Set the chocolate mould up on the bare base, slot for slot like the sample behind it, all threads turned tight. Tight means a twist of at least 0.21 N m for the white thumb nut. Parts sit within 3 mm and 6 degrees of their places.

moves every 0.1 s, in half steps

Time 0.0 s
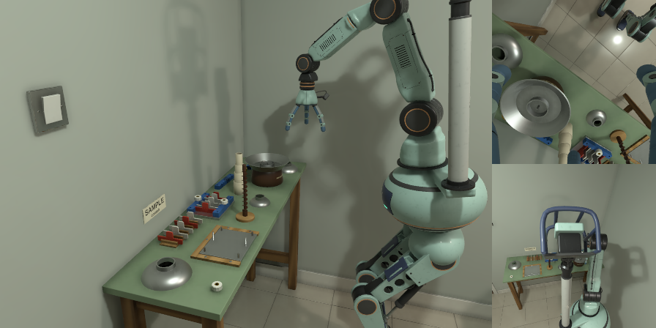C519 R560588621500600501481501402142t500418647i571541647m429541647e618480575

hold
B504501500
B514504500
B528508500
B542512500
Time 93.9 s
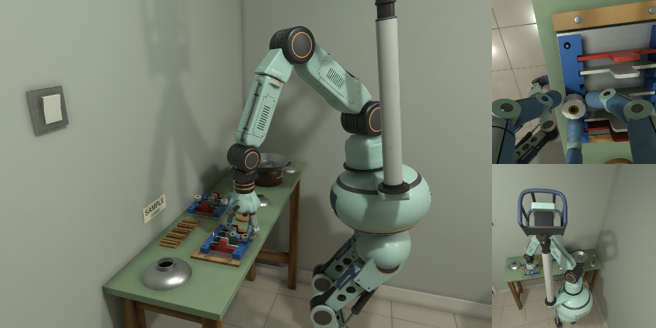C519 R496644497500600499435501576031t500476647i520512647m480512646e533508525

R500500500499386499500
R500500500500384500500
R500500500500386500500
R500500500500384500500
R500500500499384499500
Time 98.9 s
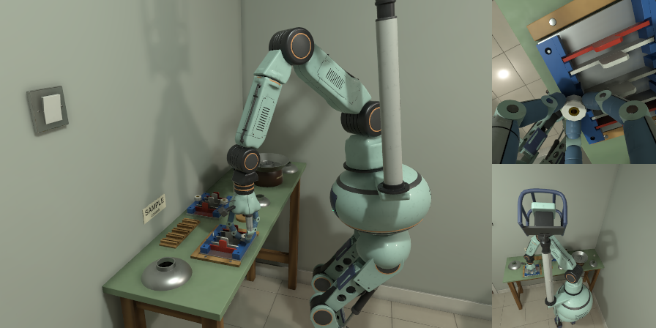C519 R496645497500600498481502598022t500481646i517509646m483509646e532508525

R500500500503616500500
R500500500503610500500t500507497i490495495m509495496
R500500500500590500500t500502499i497498499m503499499
R500500500500564500500t500499500i501501500m499501500
R500500500500534500500t500497500i503502500m497501500
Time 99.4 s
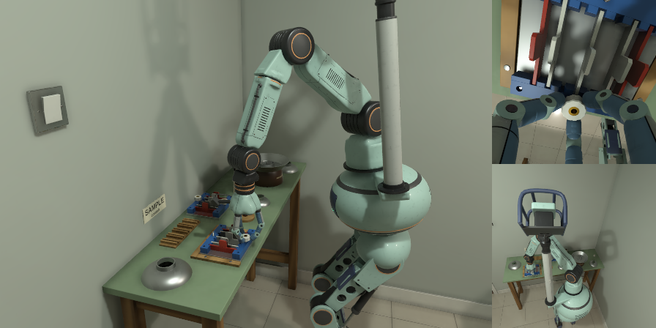C519 R496645497499600499558501581025t500480647i518510647m482510647e533508525

Rt500497500m497501500
hold
Ri501501500
R500500500500488500500t500499500i501501500m499501500
R500498500500446500500
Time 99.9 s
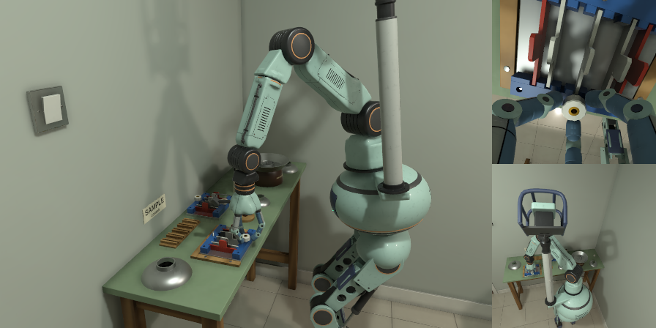C519 R496645497499600499553501585030t500477646i520512647m480511647e533508525

R500496500500406500500t500499500
R500496500500388500500
R500498500500386500500
R499500501499384501500
R499500501497386500500
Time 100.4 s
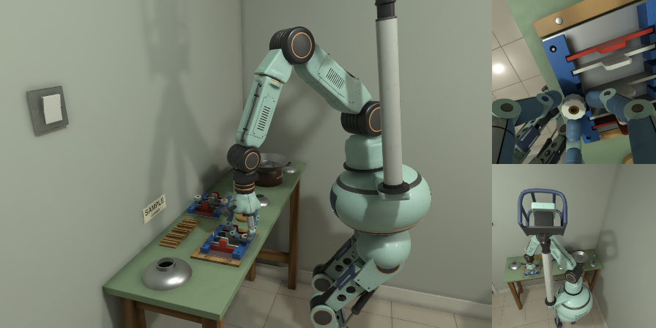C519 R496644497499600499453501588031t500476647i521512647m479512647e533508525

R500500500499384499500
R500500500500386500500
R500500500500386500500
R500500500500384500500
R500500500499384499500
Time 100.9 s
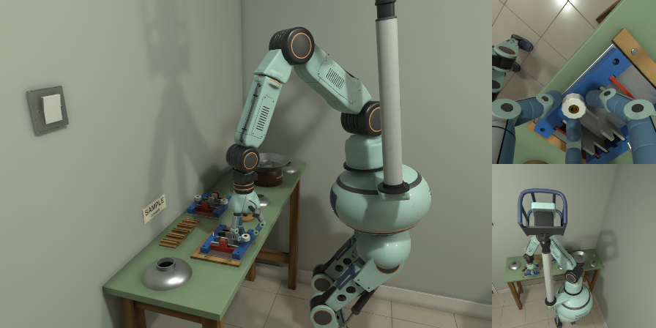C519 R496644497501600500400501500031t500476647i521512647m479512647e533508525

R500500500499384499500
R500500500499386499500
R501500499500386500500
R501500499499386501500
R500500500497384500500
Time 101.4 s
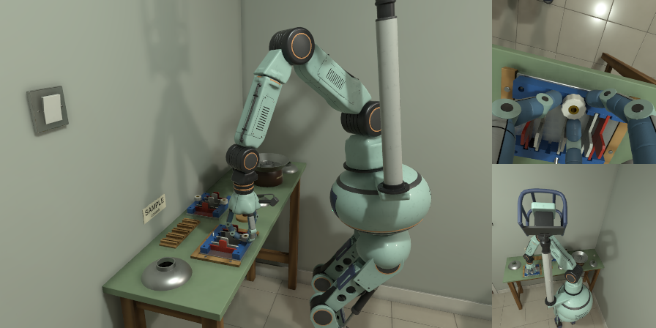C519 R496644497501600500453500412031t500476647i521512647m479512647e533508524

R499500501499384499500
R500500500500386500500
R501500499500384500500
R500500500500384500500
R500500500500384500500
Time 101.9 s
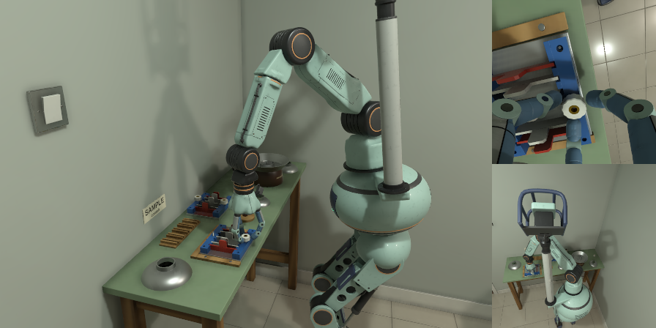C519 R496644497500600501555501417031t500476647i521512647m479512647e533508524

R500500500499386501500
R500500500497384500500
R500500500499384499500
R500502500500384500500
R500504500500392500500t500505500i495497500m505498500
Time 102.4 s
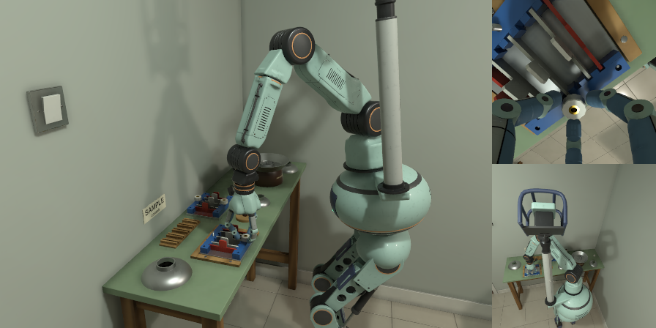C519 R496645497499600501600501509031t500476647i521512647m479512647e533508524

R500504500500412500500
R499502501499436501500t500505500
R500502500499466501500t500501499i499499499m501499499
Rt500504498i494496497m507496497
R500500500t500508496i489493494m512494494
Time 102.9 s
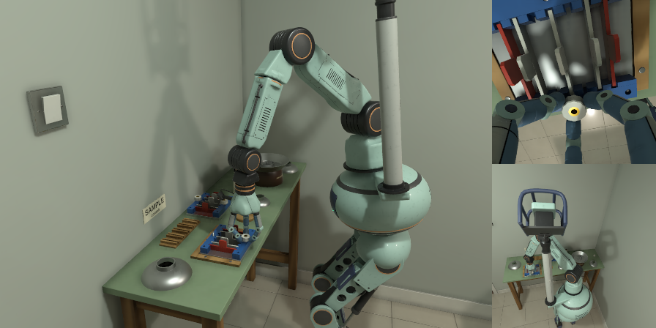C519 R496645497499600500588501547024t500480646i517510647m482509646e533508524

Rt500509496i488492494m513494494
R500500500500512500500
R500500500500552500500
R500500500500594500500
R500500500500612500500i488494494
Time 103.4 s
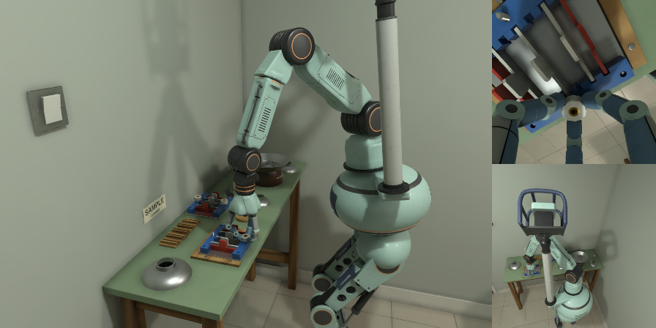C519 R496645497499600500600501501022t500481646i517509646m484510646e533508524

R500500500500614500500t500509496i487493493m512493493
R500500500500614500500
R500500500501616499500
R500498500501616499500t500510496m512493494
R500498500501614501500
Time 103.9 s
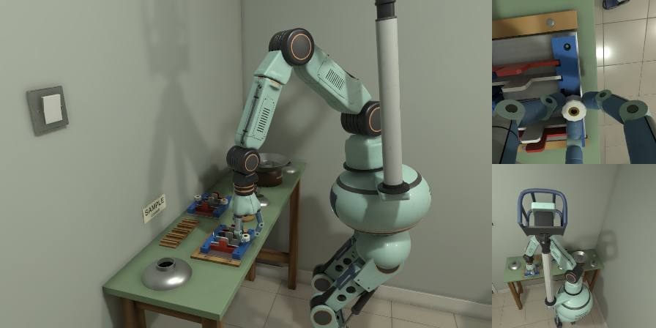C519 R496645497500600501549501413022t500481646i517509646m484510646e532509524

R500500500501614501500
R500500500500616500500
R500500500500616500500
R500500500501616499500
R500500500501616499500
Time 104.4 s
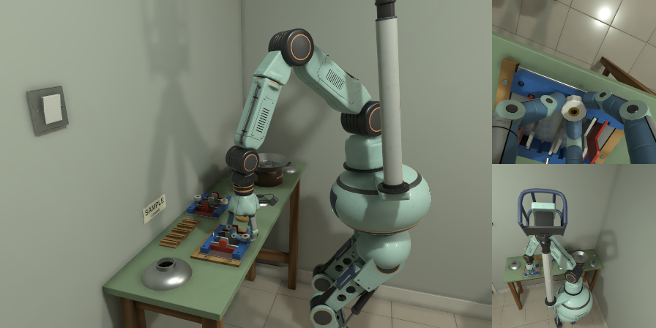C519 R496645497501600501446501416022t500481646i517509646m484510646e532509524

R500500500500614500500
R500498500501616501500
R500498500501616501500i486494494m512492494
R500500500500614500500
R500500500500614500500
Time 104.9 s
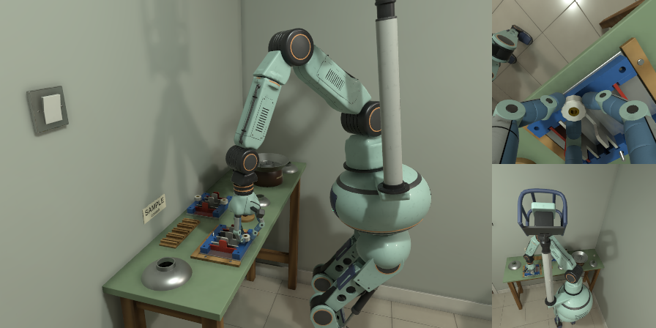C519 R496645497501600499400501508022t500481646i516509646m483509646e532509524

R500500500500616500500
R500500500500616500500
R500500500501616499500
R500500500503614500500
R500500500501616501500
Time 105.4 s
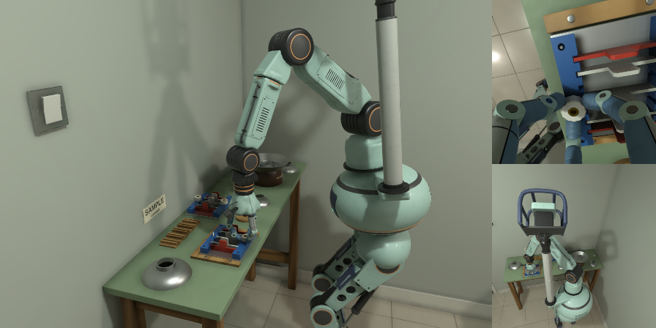C519 R496645497500600499460501592022t500481646i516509646m483509646e532509525

R500500500500616500500
R500500500500616500500
R500500500503610500500t500507497i491495495m509495495
R500500500501590499500t500502499i497498499m503499499
R500500500500564500500t500499500i501501500m499501500
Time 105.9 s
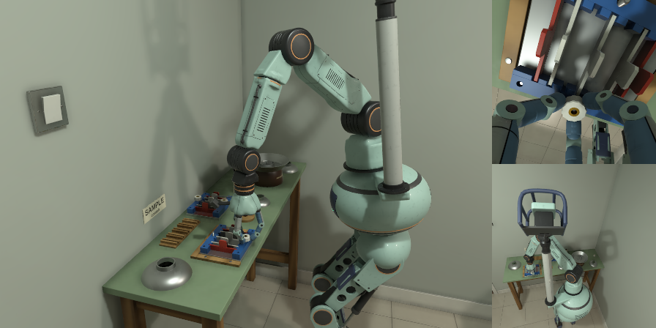C519 R496645497500600499551501586023t500480646i517510646m483510646e532509524

R500500500500536500500t500496500i503502500m497501500
Rt500497500
hold
Ri501501500
R500500500500488500500i501501500m499501500
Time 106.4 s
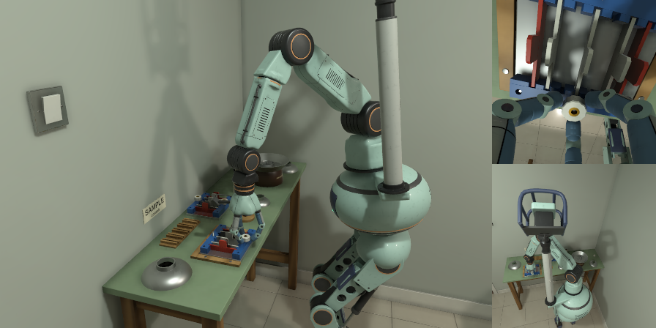C519 R496645497499600499558501581029t500477646i520512646m480511646e532509524

R500496500500448500500t500499500
R500494500499408501500i501500500
R500496500499390501500
R500500500500386500500
R500500500500388500500
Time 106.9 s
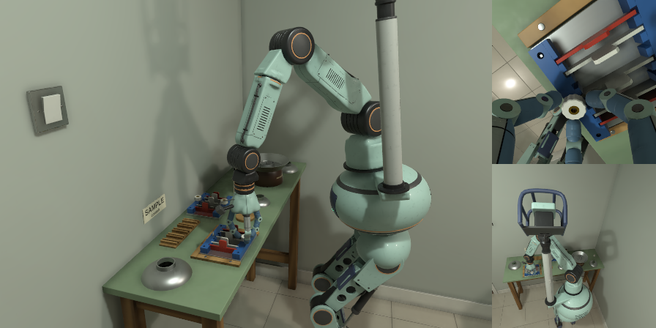C519 R496645497500600499474501597031t500476646i520512646m479511646e533508525

R500500500500386500500
R500500500500386500500
R500500500499386499500
R500500500499388499500
R500500500497388500500
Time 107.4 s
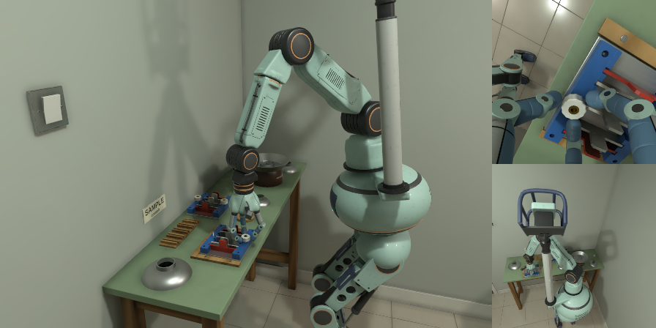C519 R496645497501600499403501525031t500476646i520512646m479511646e532508525

R500500500497388500500
R500500500500386500500
R500500500500388500500
R500500500500386500500
R500500500500386500500
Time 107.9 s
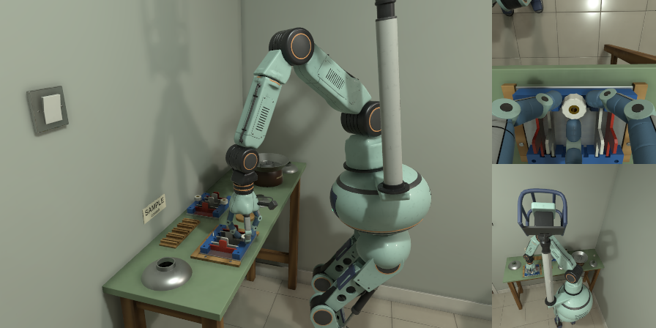C519 R496645497501600500431501427031t500476646i521512646m479511646e532508524

R500500500499388499500
R500500500499388499500
R500500500500386500500
R500500500500386500500
R500500500500388500500
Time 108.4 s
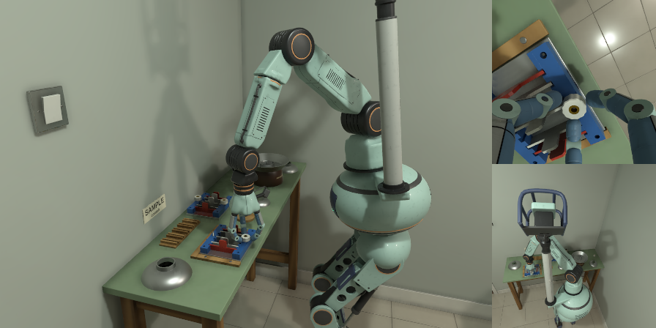C519 R496645497501600501530501405031t500476646i521512646m479511646e533508524

R500500500497386500500
R500500500497388500500
R500502500500388500500
R500504500500392500500t500504500i496498500m504498500
R500504500500412500500
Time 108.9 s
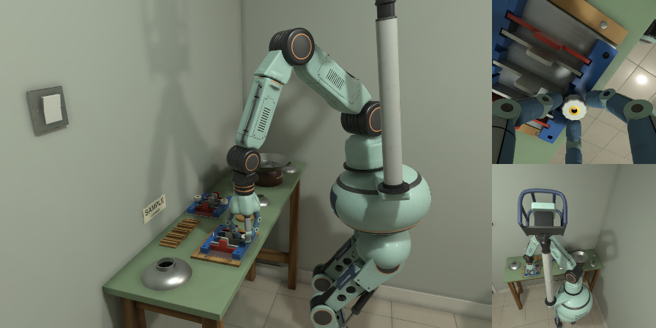C519 R496645497500600501597501475028t500478646i519511647m481511646e533509524

R501502501500438500500i496498500
R500502500500466500500t500504500i498499500m500501500
Rt500505498i493496497m507497497
R500500500t500514493i481488489m519489489
Rt500517491i477486485m524486486
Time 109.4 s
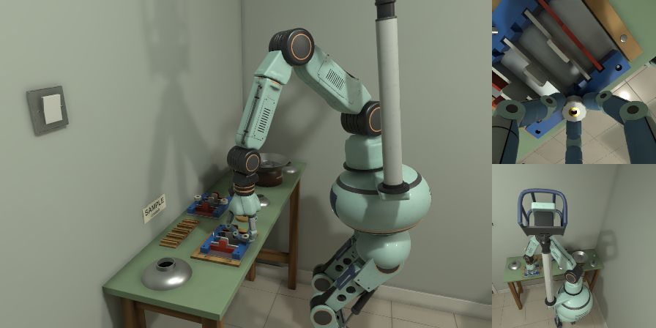C519 R496645497499600501600501497022t500481646i516510646m483509646e532509524

R500500500500512500500
R500498500499554501500m522488487
R500498500500598503500m521488487
R500498500501616501500
R500498500500620500500t500519490i475486484m524486484
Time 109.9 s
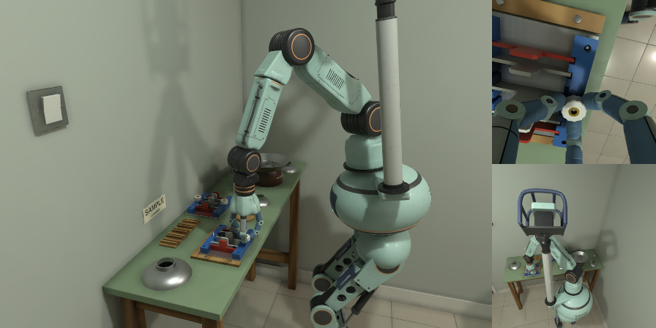C519 R496646497499600501573502432021t500481646i516509646m484509646e533509524

R500498500500620500500t500521488i473485481m526484482
R500498500500620500500t500524486i470483478m529483479
R500498500501618501500
R500498500501622501500
R500498500500622500500
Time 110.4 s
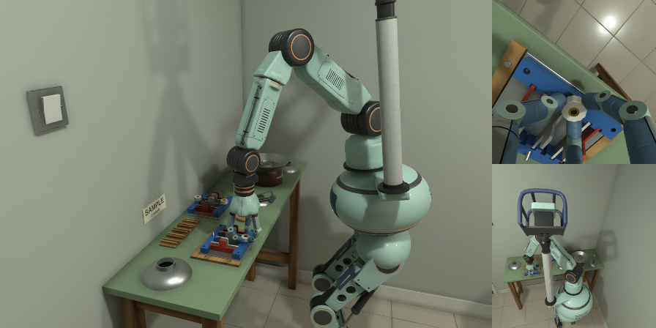C519 R496646497500600501469501405020t500482645i516509646m484509645e532509524

R500498500500620500500
R500498500500618500500
R500498500500620500500
R500498500501620499500
R500498500503616500500
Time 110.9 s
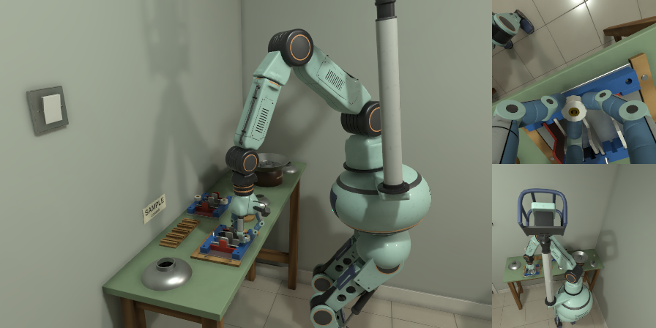C519 R496646497501600500401501486020t500482645i516508646m485510645e532509524

R500498500501592501500t500520489i473486482m525483483
R500498500500570500500t500516492i477490487m519486488
R499498501500560500500t500517491i475490485m519484486
R500498500500560500500t500520489i472488482m522482483
R501498501500560500500t500523487i468487479m524481481
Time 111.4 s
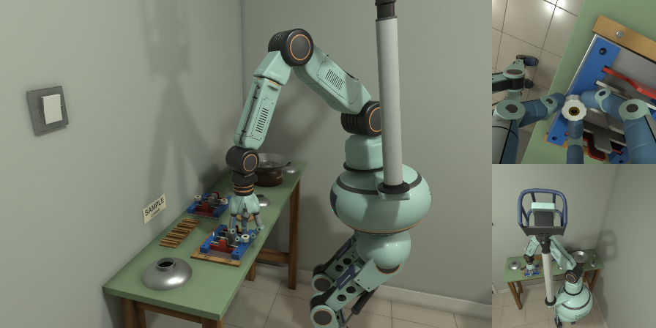C519 R496646497501600499412501548021t500481646i518507646m486510645e532509524

R501498501500554500500t500524486i467487477m526480479
R500498500500542500500m524479480
R500498500501528499500i466489477
R500498500501522499500
R500498500500520500500i465491477m522477480
